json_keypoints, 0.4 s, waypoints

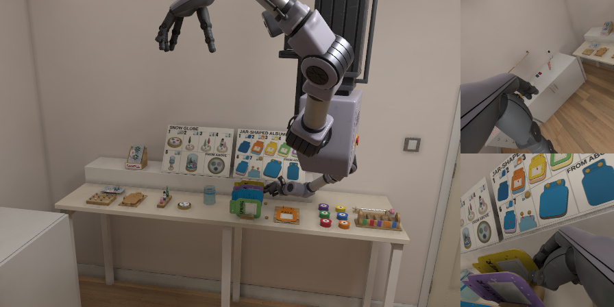R 397 -565 963, 88 12 -47, 15 -99 3, 1, tips 15 38 124, 21 54 126, 5 54 126, -11 40 66, -27 38 59. L 293 484 1753, 0 0 -100, -100 0 0, 96, tips 15 12 123, 26 -105 124, 5 -106 125, -16 -106 122, -40 -102 103. Base. Camera -166 1358 1783, 35 -89 -29, -93 -37 2
{"right": {"points": [291.7, -579.1, 1019.0, 395.1, -554.4, 962.4, 398.4, -575.2, 963.1], "thumb": [15.3, 37.9, 124.4], "index": [21.0, 53.7, 126.0], "middle": [5.0, 54.2, 125.6], "ring": [-11.3, 40.0, 66.5], "little": [-27.1, 37.8, 59.1]}, "left": {"points": [293.2, 483.5, 1873.1, 235.1, 483.5, 1753.1, 351.1, 483.5, 1753.1], "thumb": [15.0, 12.0, 123.1], "index": [25.9, -105.4, 124.4], "middle": [5.0, -106.2, 125.3], "ring": [-16.1, -106.4, 121.7], "little": [-39.7, -102.0, 103.2]}, "base": [0.0, 0.0, 0.000]}

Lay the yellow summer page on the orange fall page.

{"right": {"points": [282.5, -582.8, 1034.1, 386.0, -558.7, 977.4, 389.0, -578.4, 978.1], "thumb": [18.0, 63.5, 112.5], "index": [19.9, 38.5, 119.5], "middle": [5.0, 41.2, 118.4], "ring": [-11.3, 40.0, 63.5], "little": [-27.1, 37.8, 57.1]}, "left": {"points": [293.0, 483.2, 1872.7, 235.0, 483.2, 1752.7, 351.0, 483.2, 1752.7]}, "base": [0.1, 0.3, -0.001]}
